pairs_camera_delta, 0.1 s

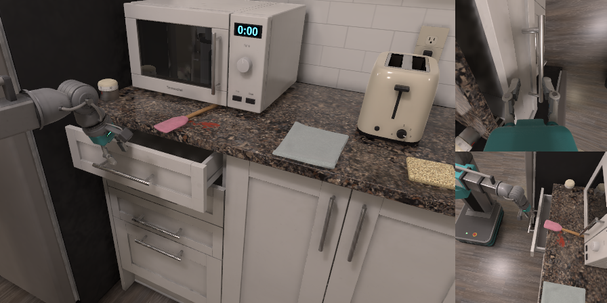R -289 8 886, 23 66 72, -43 73 -53, 36. Camera 1318, 3 -87 -49

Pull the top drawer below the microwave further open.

position x=-1 y=+24 z=+13 rotation rx=+0.6 ry=+0.3 rz=-0.5
